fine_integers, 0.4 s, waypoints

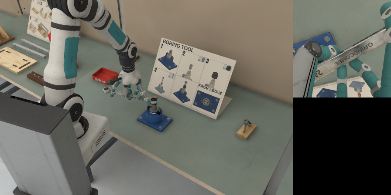R 451 -62 961, 0 0 -100, 100 4 0, 24, tips 0 -20 146, 89 -29 145, 12 16 146, -12 16 146, -100 -33 140. Base. Camera -519 -583 1864, 70 32 -64, 38 -92 -5
45093,-6194,96136,-21794,-22590,-17,2425,0,-2023,14635,8915,-2906,14496,1212,1614,14622,-1197,1598,14630,-9972,-3327,13993,0,0,0

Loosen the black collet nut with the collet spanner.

43434,-6413,96229,-19714,-24479,-41,951,0,-910,14114,8926,-2900,14489,1062,670,14197,-1045,740,14198,-10063,-3275,13975,2,11,1
